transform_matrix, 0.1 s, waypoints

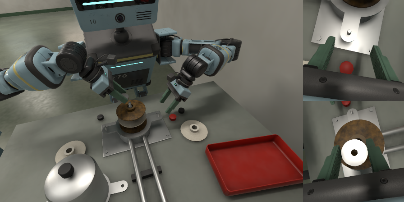R 446 -53 217, 2 57 -82, 100 -3 0, 43. L 439 119 109, 2 -59 -81, -100 -3 0, 62. Base. Camera 908 -59 571, -73 18 -65, 28 96 -5
right matrix: 0.027 0.999 0.018 0.446 0.819 -0.032 0.572 -0.053 0.573 -0.001 -0.820 0.217; gripper: 0.043
left matrix: 0.023 -1.000 0.018 0.439 -0.808 -0.030 -0.588 0.119 0.588 -0.001 -0.809 0.109; gripper: 0.062
base: 0.000 0.000 0.000

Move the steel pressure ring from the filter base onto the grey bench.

right matrix: -0.121 0.989 -0.083 0.419 0.810 0.147 0.568 -0.141 0.574 0.002 -0.819 0.165; gripper: 0.033
left matrix: 0.058 -0.997 0.046 0.445 -0.776 -0.074 -0.627 0.030 0.629 0.001 -0.778 0.180
